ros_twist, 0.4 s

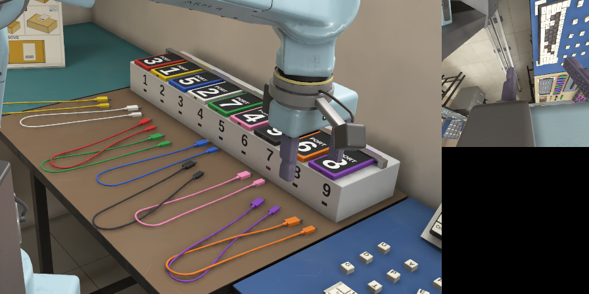R 34 -397 329, 0 0 -100, 63 -78 0, 72. Base. Camera -579 -297 679, 88 -3 -47, 0 -100 6

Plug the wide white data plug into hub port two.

twist: {linear: {x: 0.000, y: 0.000, z: -0.070}, angular: {x: 0.00, y: 0.00, z: 0.00}}
gripper: {position: 0.072}
cmd_vel: {linear: {x: 0.000, y: 0.000}, angular: {z: 0.000}}
